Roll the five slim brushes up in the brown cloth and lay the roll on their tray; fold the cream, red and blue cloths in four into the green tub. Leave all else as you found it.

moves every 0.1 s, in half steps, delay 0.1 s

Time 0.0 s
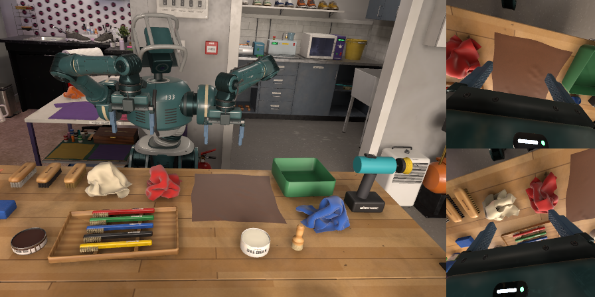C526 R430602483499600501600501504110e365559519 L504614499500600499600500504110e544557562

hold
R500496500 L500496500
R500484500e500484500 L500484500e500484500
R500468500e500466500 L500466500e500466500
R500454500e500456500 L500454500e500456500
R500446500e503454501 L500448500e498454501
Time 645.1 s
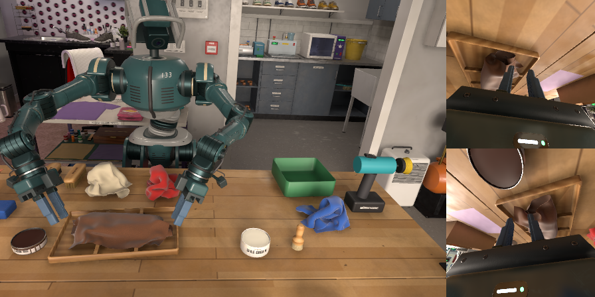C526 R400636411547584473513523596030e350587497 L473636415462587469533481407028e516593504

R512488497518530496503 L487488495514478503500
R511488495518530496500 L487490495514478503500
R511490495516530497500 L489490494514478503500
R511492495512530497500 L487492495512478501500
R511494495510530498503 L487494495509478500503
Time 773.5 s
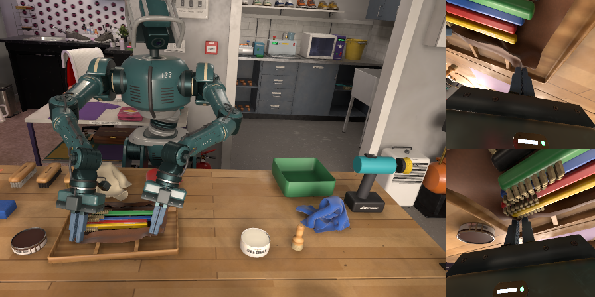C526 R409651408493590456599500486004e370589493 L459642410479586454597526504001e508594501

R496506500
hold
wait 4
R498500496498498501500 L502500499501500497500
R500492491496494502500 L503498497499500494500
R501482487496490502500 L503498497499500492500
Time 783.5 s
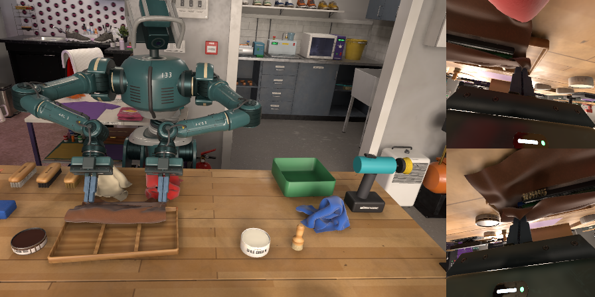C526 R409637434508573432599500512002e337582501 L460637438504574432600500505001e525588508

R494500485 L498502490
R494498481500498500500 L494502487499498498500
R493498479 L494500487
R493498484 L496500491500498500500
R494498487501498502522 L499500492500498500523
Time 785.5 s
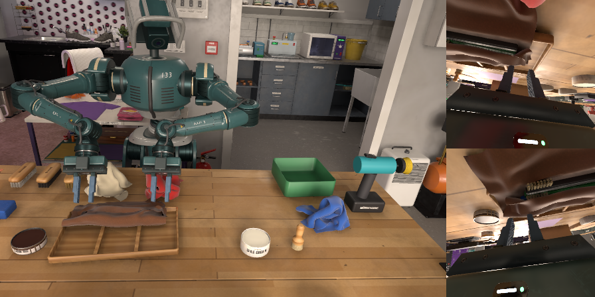C526 R407635431510576436599500516028e336580502 L459635437502576435600500503028e524587507

R495490518514492503505 L500490520513510501503
R492496521514490503500 L499496522517512499500
R487502525515488504500 L496500526519512498500
R484506529517486504500e486490508 L494504531521514497500
R485508531518484505505e485488511 L492506536523514497505
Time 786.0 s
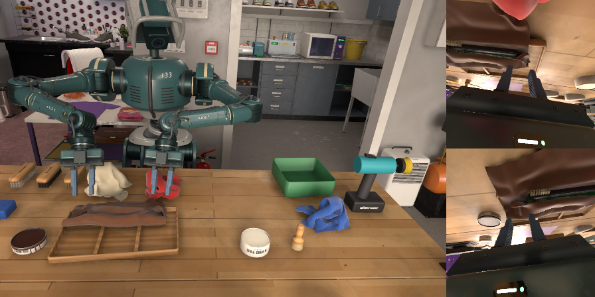C526 R404633436513584447597501525033e333577504 L458633443496585447600500493033e526584508

R483510531518484505500 L493508538524514496500e497490497
R482510530518486505500 L494508536524514496500e494490496
R484506524515488504500 L494504527521512497500
R487510521511490504500 L497510523516508497500
R494504511505494502500 L499502512508504499500
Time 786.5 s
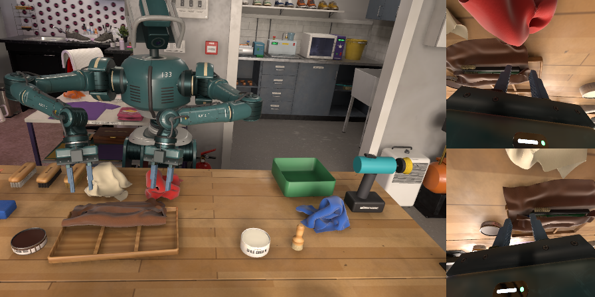C526 R400635444515591462593500537038e329575506 L456634451493593465598499480038e525582508

R500500504503498501503 L500500504502502499503
L500500500
hold
hold
hold
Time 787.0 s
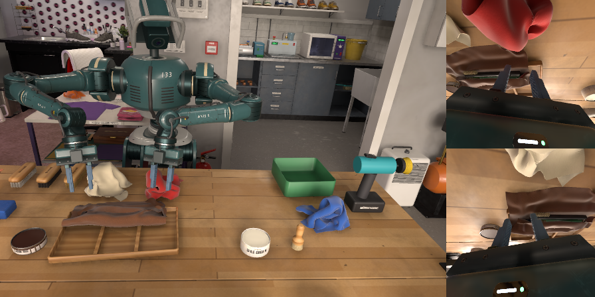C526 R399635446515593466591500541041e329575506 L456635453493595470597500477041e525583507

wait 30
R503500488505506502491 L499498487505492502500
R507498475512514503483 L497498473511484506500
R509498466515520504500 L496498460516480506500
R511496460518524505487 L495498454518478507503
R512496458518524505500 L495496450518476507500
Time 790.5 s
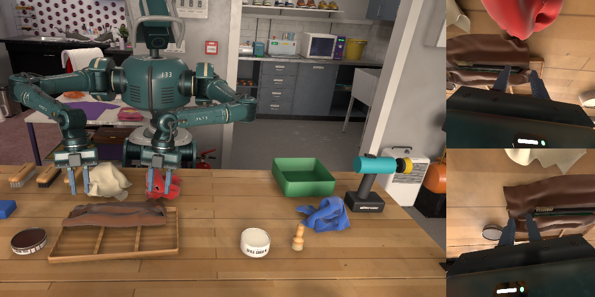C526 R401635440509596473595500530020e335575502 L455635447493597478599505489041e520583505

R514496457517522504493 L495498450517478508500
R514498457512516503500 L496498451513482505500
R511498460508512503500 L498500455508488503500
R508504459 L499504459503494501500
R508510457 L503510462
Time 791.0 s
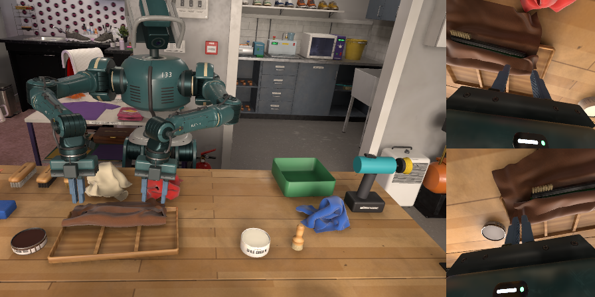C526 R404634428502599485599500514006e354575495 L454634434490599490599511507044e506583500

R506516464500500500500 L501516467
R504520474500500500503 L500522476
R501524487498500501503 L501524488
R501526497 L500522496
R501524502 L500520500
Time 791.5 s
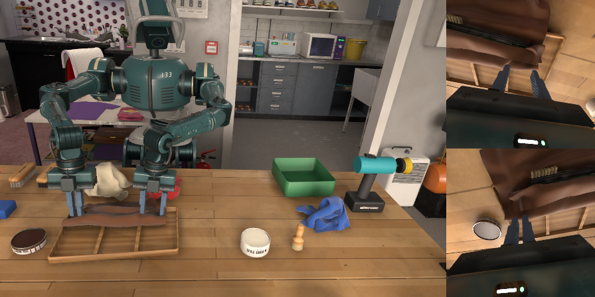C526 R405640421502599485599500514009e364580493 L455640428490599490599510507044e498585498

R499522503 L499518503
R498514501 L501512502
R500504500500500500503
R500500500500500500503
R500500500500500500503
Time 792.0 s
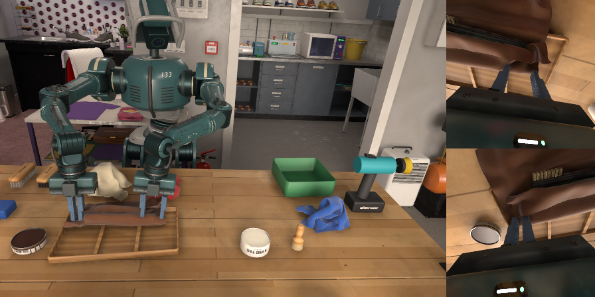C526 R405644422502599484599500514012e364582493 L455642428490599489599510507044e498587498

R500500500500500500495
hold
hold
hold
R501500506 L500502504
R499498513 L499502512e514496503
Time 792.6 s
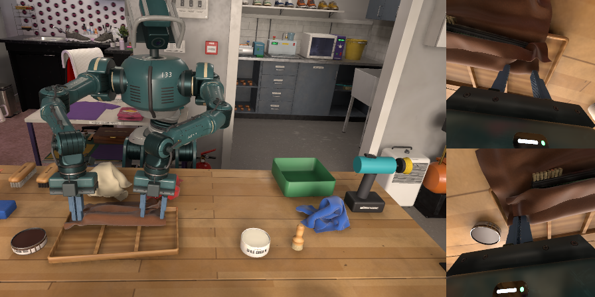C526 R405644422502599484599500514003e364582493 L455643428490599489599510507044e499587498

R498498516 L500500515e519494503
R499498518 L500500515e519496505
R499498518 L499500513
R497498519 L499498513
R497498519e479490503 L499498513
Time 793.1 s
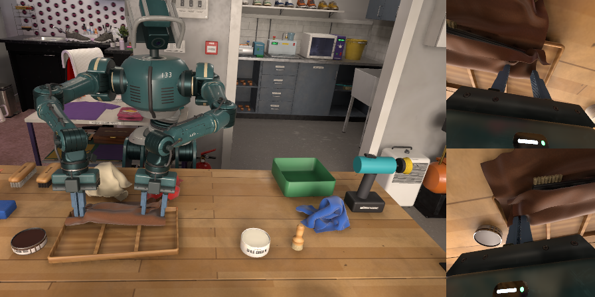C526 R405643426502599484599500514003e358581494 L454643432490599489599510507044e503587499

R499496518 L499496513
R499494518 L500498515
R500496520 L500498515
R499494518 L499496513
R499494518 L499496512
